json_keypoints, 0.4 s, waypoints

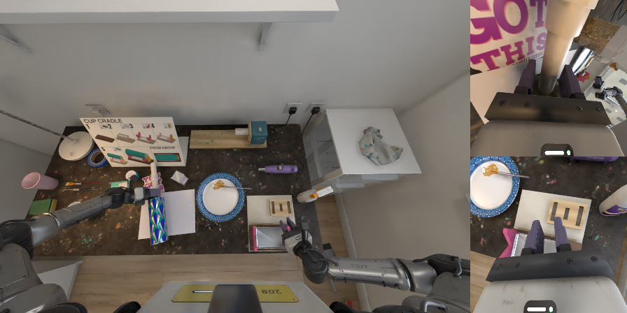R 191 -212 149, 71 26 -65, 35 -94 0, 21. L 331 409 36, 19 -71 -67, 18 -65 74, 43. Base. Head 0 69. Camera 216 0 864, 36 0 -93, 0 -100 0
{"right": {"points": [105.9, -243.5, 226.9, 184.3, -192.8, 148.7, 198.6, -231.5, 148.9]}, "left": {"points": [307.7, 495.2, 116.5, 336.5, 389.1, 59.0, 325.3, 429.8, 12.6]}, "base": [0.0, 0.0, 0.000], "head": [0.000, 1.199]}

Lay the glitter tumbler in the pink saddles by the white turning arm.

{"right": {"points": [188.5, -195.2, 217.9, 241.1, -118.5, 139.4, 269.3, -148.7, 139.5]}, "left": {"points": [307.9, 494.0, 116.0, 333.1, 401.0, 43.6, 329.1, 415.7, 26.8]}}
